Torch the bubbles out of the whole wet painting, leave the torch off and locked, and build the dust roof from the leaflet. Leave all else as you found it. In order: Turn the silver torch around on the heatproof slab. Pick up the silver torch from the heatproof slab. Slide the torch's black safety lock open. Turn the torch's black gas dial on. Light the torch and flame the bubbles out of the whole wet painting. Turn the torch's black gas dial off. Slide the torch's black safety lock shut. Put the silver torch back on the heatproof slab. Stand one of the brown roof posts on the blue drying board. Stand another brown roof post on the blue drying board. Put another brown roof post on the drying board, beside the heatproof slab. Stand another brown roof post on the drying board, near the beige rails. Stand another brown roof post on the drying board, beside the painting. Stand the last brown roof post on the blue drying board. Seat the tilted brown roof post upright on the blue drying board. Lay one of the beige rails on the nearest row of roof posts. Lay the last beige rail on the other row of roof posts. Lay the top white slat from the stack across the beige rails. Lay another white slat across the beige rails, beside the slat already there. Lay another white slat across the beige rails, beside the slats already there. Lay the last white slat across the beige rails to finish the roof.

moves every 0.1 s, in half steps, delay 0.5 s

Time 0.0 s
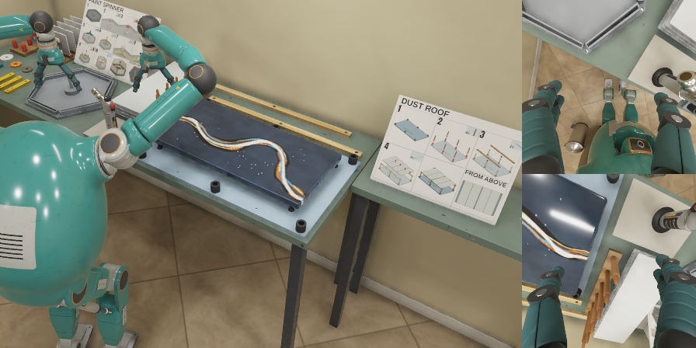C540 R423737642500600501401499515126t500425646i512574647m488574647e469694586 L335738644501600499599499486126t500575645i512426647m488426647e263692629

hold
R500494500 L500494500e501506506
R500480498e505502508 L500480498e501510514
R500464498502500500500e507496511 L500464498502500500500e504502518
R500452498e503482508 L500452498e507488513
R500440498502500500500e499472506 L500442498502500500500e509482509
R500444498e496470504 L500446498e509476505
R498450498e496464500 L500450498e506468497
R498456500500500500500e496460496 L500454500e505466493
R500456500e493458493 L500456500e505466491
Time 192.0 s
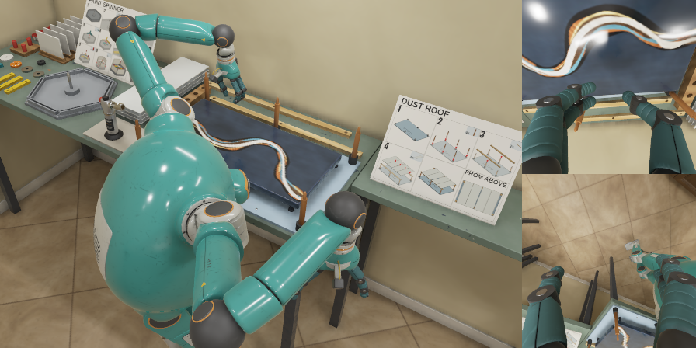C540 R549716412500600501400500502126t500425646i512574647m488574647e495683368 L492733628510599510428500570037t500528646i512474646m488474646e412671616

L564502558501560506500
L564502558501560506500
L564502556501560506500e592534513
L562504554503558506500
L557512549503554506500
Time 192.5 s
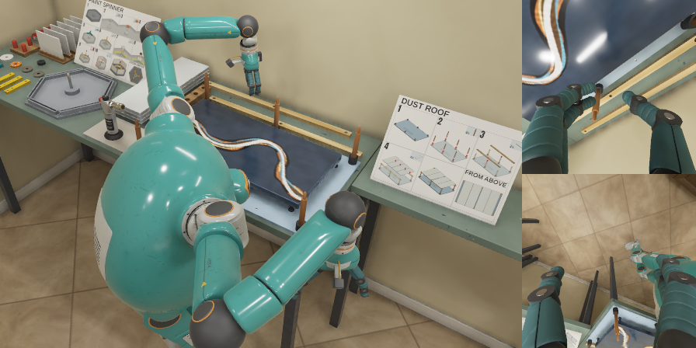C540 R549716412500600501400500502126t500425646i512574647m488574647e495683368 L509734643508600504477498597037t500528646i512473646m488473646e431682630

L541536532501542506500
L522558516502528504500
L504580500502516500500
L493592487
L486592483
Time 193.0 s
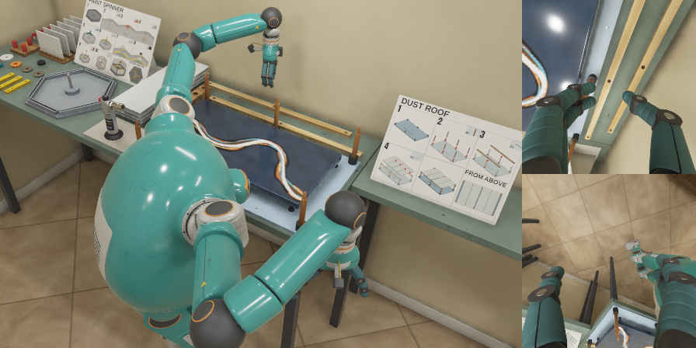C540 R549716412500600501400500502126t500425646i512574647m488574647e495683368 L525734657504600500527499596037t500528646i512473646m488473646e456693635

L488582483
L493556487
L495534492
L498516496
hold
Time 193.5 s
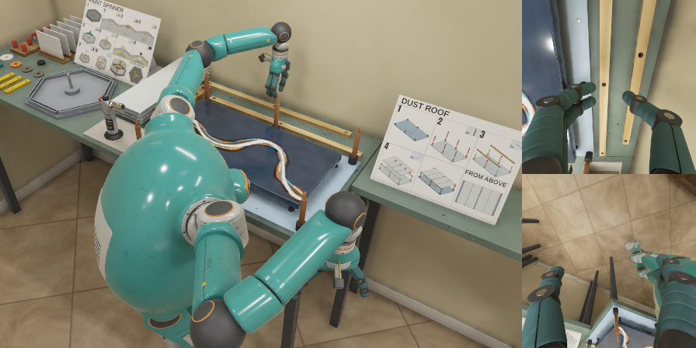C540 R549716412500600501400500502126t500425646i512574647m488574647e495683368 L531751662500600500554500584038t500528646i512473646m488473646e462701636

hold
hold
hold
hold
hold
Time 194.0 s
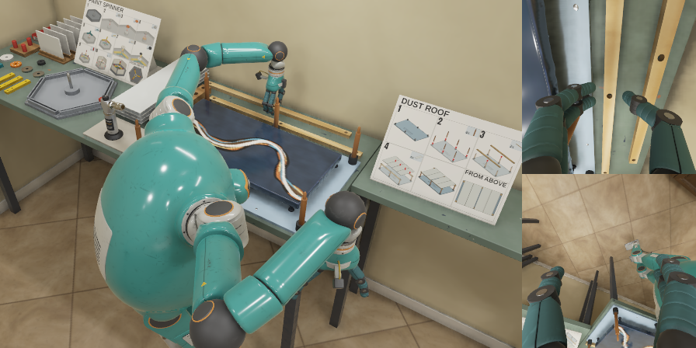C540 R549716412500600501400500502126t500425646i512574647m488574647e495683368 L529765659500600500554500584038t500528646i512473646m488473646e458704636

L500508502
L500520504
L500536504
L500548504
L500552504
L500548502
L500536500
L498524500
L500512500
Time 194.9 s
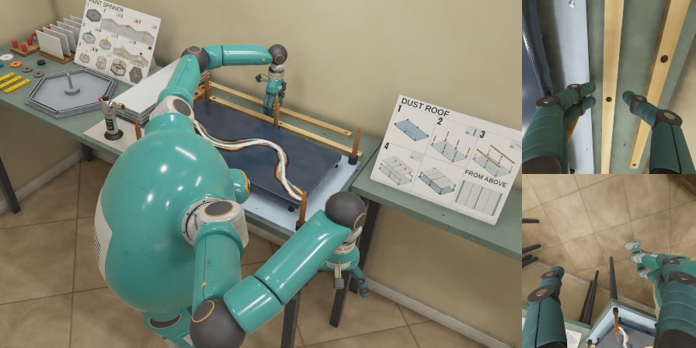C540 R549716412500600501400500502126t500425646i512574647m488574647e495683368 L529770659500600500554500584038t500528646i512473646m488473646e459706637

hold
L500502500500498502500
Lt500495500i500503501m500503501
L500502500500500500500i500504500m500504500
Lt500495500i500505500m500505500
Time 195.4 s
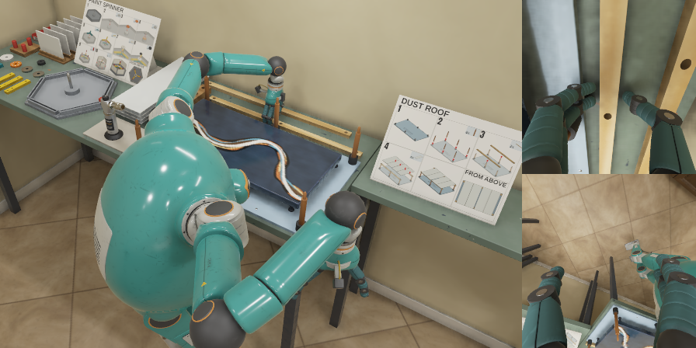C540 R549716412500600501400500502126t500425646i512574647m488574647e495683368 L529780660500600500554500584038t500528646i512473646m488473646e459710636

Lt500495500i500505500m500505500
Lt500495500i500505500m500505500
Lt500495500i500505500m500505500
Lt500494500i500499500m500505500
Lt500498500i500501500m500501500
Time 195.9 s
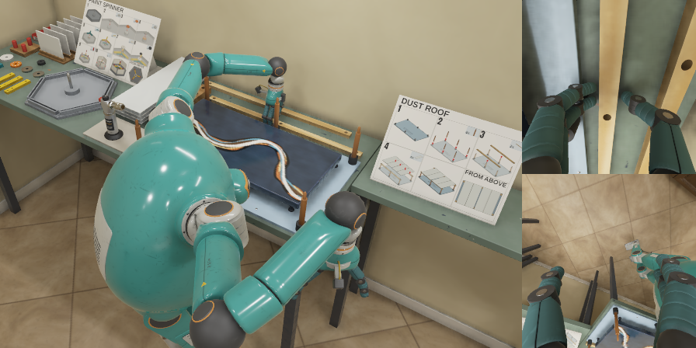C540 R549716411500600501400500502126t500425646i512574647m488574647e495683368 L529781660500600500553500585033t500525646i512475647m488475647e460711636

Lt500491497i500506498m500505498
L498504498t500485494i500512496m500511496
Lt500480491i500516494m500516494
Li500515495
Li500515495
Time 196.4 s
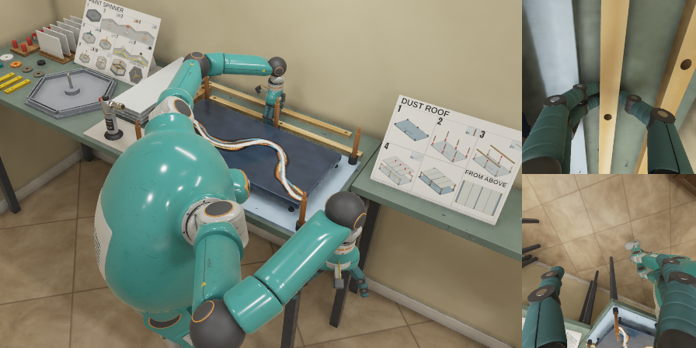C540 R549716412500600501400500502126t500425646i512574647m488574647e495683368 L529781660500600500553500585022t500520646i512481647m488481647e460711636

Lt500481492
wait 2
L500494500
L500484500
L500468500
L500456500
L500444500
L500434500
L502420500
L504410498
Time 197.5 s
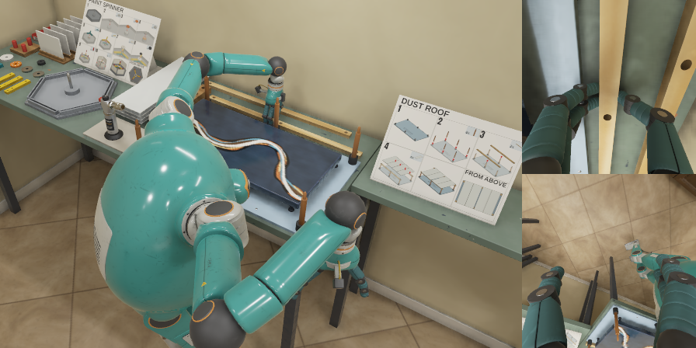C540 R549716412500600501400500502126t500425646i512574647m488574647e495683368 L529780660500600500553500585020t500519645i512481646m488481646e459710636

L509404493
L519406486
L530416479
L536426476
L536442476
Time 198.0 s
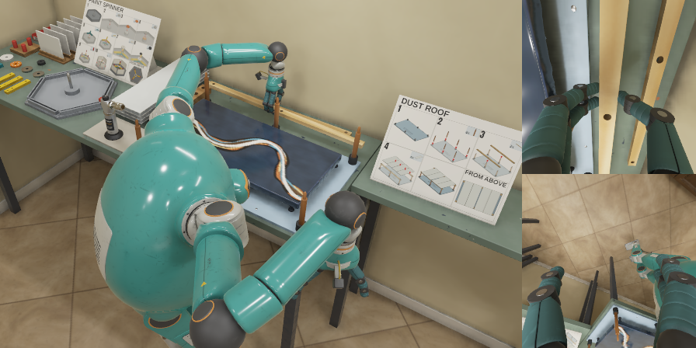C540 R549716412500600501400500502126t500425646i512574647m488574647e495683368 L529764660500600500553500585020t500519645i512481646m488481646e459704636

L532458479
L523472484
L513482491
L506492497
hold
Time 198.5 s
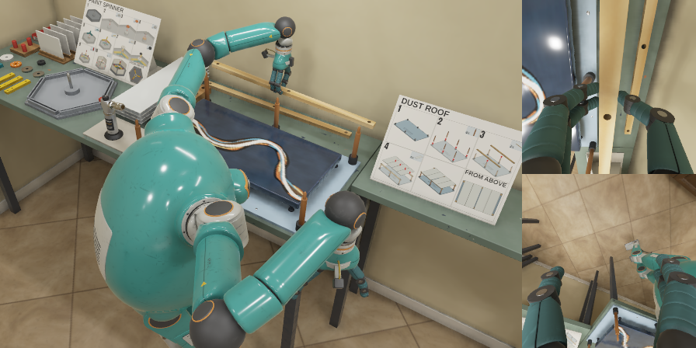C540 R549716412500600501400500502126t500425646i512574647m488574647e495683368 L534742656500600500553500585020t500519645i512481646m488481646e466698635

hold
hold
hold
hold
hold
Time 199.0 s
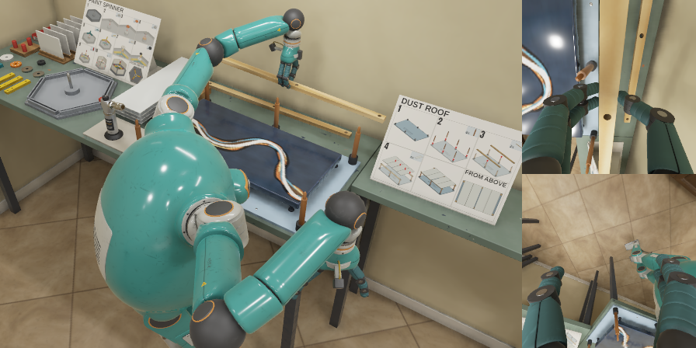C540 R549716412500600501400500502126t500425646i512574647m488574647e495683368 L541733652500600500553500585020t500519645i512481646m488481646e472696633

L492500497
L479500492
L465500487500500498500
L452502485498500498500
L444502483498500498500
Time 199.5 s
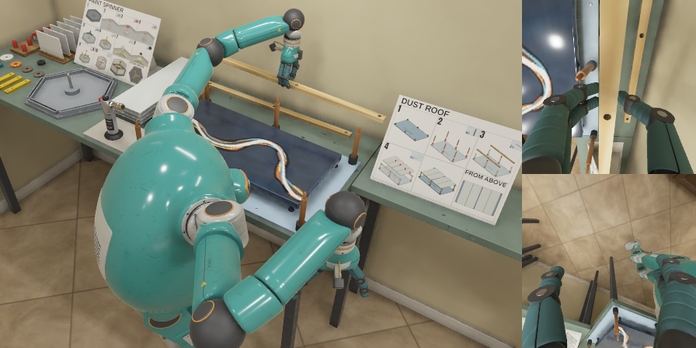C540 R549716412500600501400500502126t500425646i512574647m488574647e495683368 L541733652500600500553500585020t500519645i512481646m488481646e472696633

L446500481498500496500
L456504484
L471508491
L485514495498500500500
L496518498
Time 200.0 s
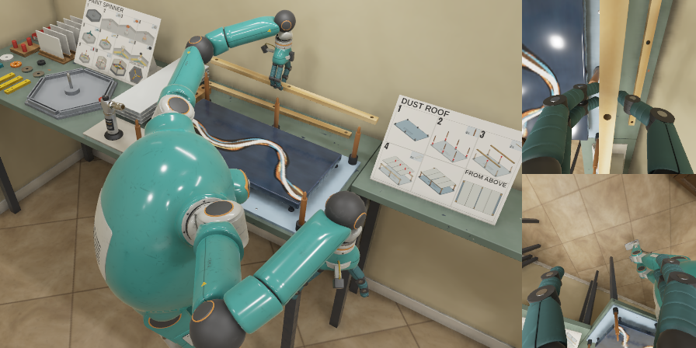C540 R549716412500600501400500502126t500425646i512574647m488574647e495683368 L532733649501600500553500585020t500519645i512481646m488481646e463695635

L500522500
L500524500
L500524500
L500518500
L500510500
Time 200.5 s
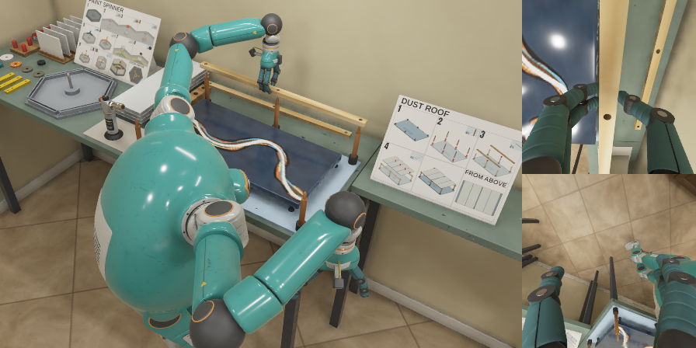C540 R549716412500600501400500502126t500425646i512574647m488574647e495683368 L524736646502600499553500585020t500519645i512481646m488481646e451693635

hold
hold
hold
hold
L500506500
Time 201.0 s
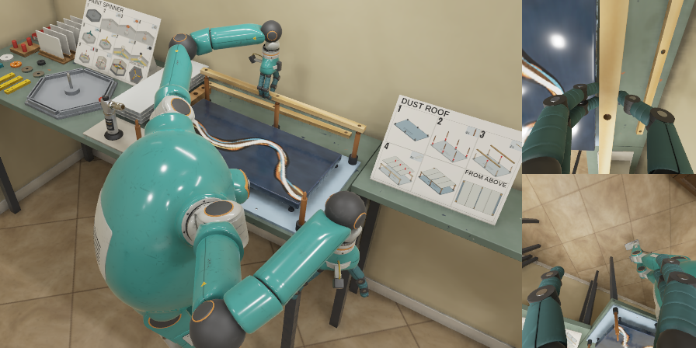C540 R549716412500600501400500502126t500425646i512574647m488574647e495683368 L524741646502600498553500585020t500519645i512481646m488481646e450694636

L500516500
L500520500e500496500
L500518500
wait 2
L500502500
Lm500516494
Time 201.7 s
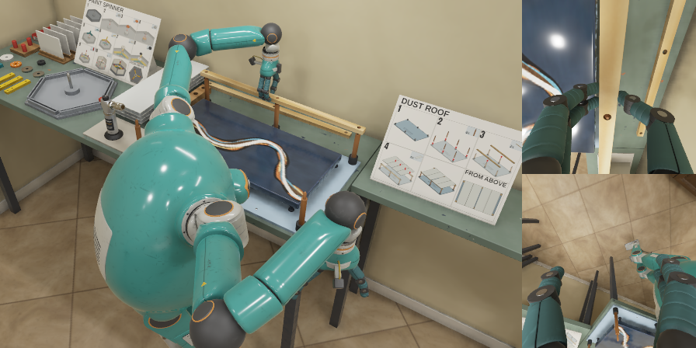C540 R549716412500600501400500502126t500425646i512574647m488574647e495683368 L524744646502600498553500585020t500519645i512481646m488481646e449694636

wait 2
L500502500t500490497i500508498m500508498
Lt500499500i500501500m500500501
Lt500501500i500499500m500498500
Lt500503500i500497500m500497500
Lt500503499i500496499m500496499
